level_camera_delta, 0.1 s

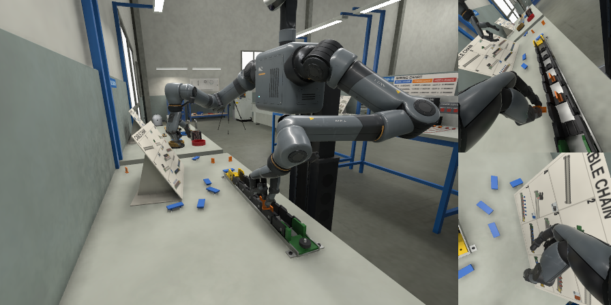R -215 220 1029, 35 83 44, -54 56 -63, 25, tips 17 17 123, 26 75 125, 6 44 75, -13 41 66. L 100 329 618, -5 100 -2, 55 1 -83, 0, tips 16 -36 123, 24 -51 125, 6 -45 66, -13 -42 58. Base. Camera 410, -1 27 96, 100 3 0

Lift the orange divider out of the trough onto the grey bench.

R500500500t500500500i500500500m500500500r500500499 L467505504499511499500t501495499i499506498m500500500r500501501 B500500500
